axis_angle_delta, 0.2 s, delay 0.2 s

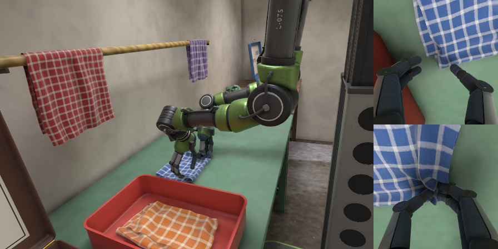R 437 -90 21, 0 -2 -100, 0 -100 2, 2, tips 0 -11 144, 12 10 146, -12 7 145. L 431 124 59, 10 2 -99, -34 -94 -5, 57, tips 0 38 145, 12 -36 146, -12 -36 147. Base. Camera 12 793 521, 48 -81 -33, -88 -47 -10

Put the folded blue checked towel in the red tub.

right position: 0.0 0.0 0.0; gripper: 0.0; thumb: 0.0 2.8 -1.7; index: 0.0 -2.3 -1.3; middle: 0.0 -2.1 -1.2
left position: -0.6 -0.3 0.5; rotation: 0.08 -0.07 -0.99 18.8; gripper: 5.7; thumb: 0.0 0.0 0.0; index: 0.0 0.0 0.0; middle: 0.0 0.0 0.0
base: 0.0 0.0 0.0
